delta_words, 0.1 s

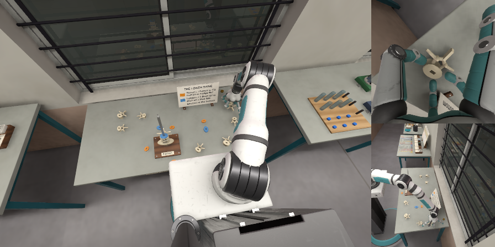R 338 959 690, -1 100 0, -99 -1 -16, 53, tips 0 -34 135, 113 -37 129, 20 28 135, -20 28 135, -111 -36 130. Base. Camera 981, 0 88 48, 100 0 0

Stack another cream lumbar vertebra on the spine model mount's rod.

R down 10 tipaway 0 close 1t500500500i500500500m500500500r501500500l498499498
